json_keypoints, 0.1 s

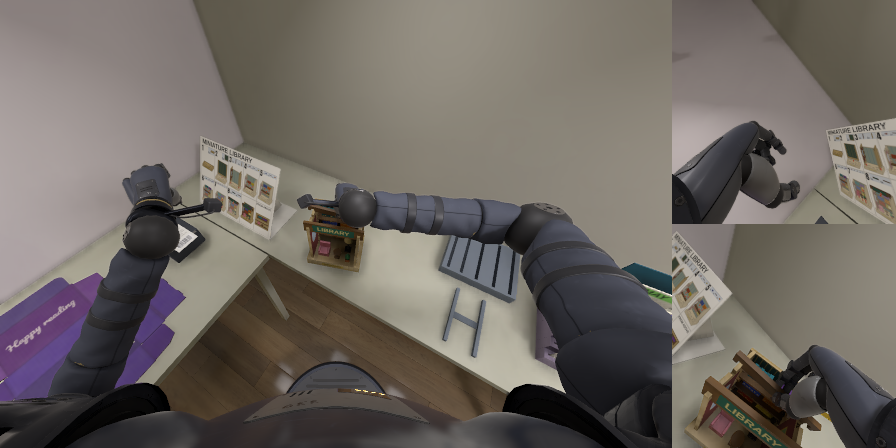R 550 -7 238, 19 12 -97, 98 -5 19, 4, tips 15 35 125, 21 55 126, 4 53 125, -13 50 122, -27 51 110. L 529 399 350, 62 35 -70, -61 -35 -71, 28, tips 14 -18 124, 15 -76 126, 6 -44 74, -10 -40 66, -21 -39 60. Base. Head 0 52. Camera 125 0 722, 61 0 -79, 0 -100 0
{"right": {"points": [526.5, -21.3, 354.8, 538.0, -6.1, 235.7, 561.3, -7.4, 240.2], "thumb": [15.2, 35.5, 124.9], "index": [20.8, 55.2, 125.9], "middle": [4.2, 53.3, 125.1], "ring": [-13.1, 50.0, 121.5], "little": [-27.4, 51.1, 109.6]}, "left": {"points": [454.6, 356.3, 434.8, 514.1, 390.3, 333.4, 543.2, 406.8, 367.2], "thumb": [14.4, -17.6, 124.4], "index": [14.9, -76.4, 125.7], "middle": [6.3, -43.8, 73.8], "ring": [-9.9, -40.3, 65.9], "little": [-21.2, -38.8, 59.9]}, "base": [0.0, 0.0, 0.000], "head": [0.003, 0.909]}

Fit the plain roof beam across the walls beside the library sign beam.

{"right": {"points": [526.8, -21.0, 349.5, 540.2, -6.8, 230.7, 559.8, -7.9, 234.4], "thumb": [16.0, 51.5, 119.5], "index": [20.2, 46.1, 122.6], "middle": [4.4, 50.6, 123.9], "ring": [-12.6, 47.5, 120.4]}, "left": {"points": [454.6, 356.3, 434.8, 514.2, 390.3, 333.5, 543.2, 406.7, 367.2], "thumb": [14.5, -17.6, 124.4], "index": [15.3, -75.9, 125.7], "middle": [6.3, -44.0, 73.5], "ring": [-9.9, -40.4, 65.9], "little": [-20.9, -38.7, 59.9]}}
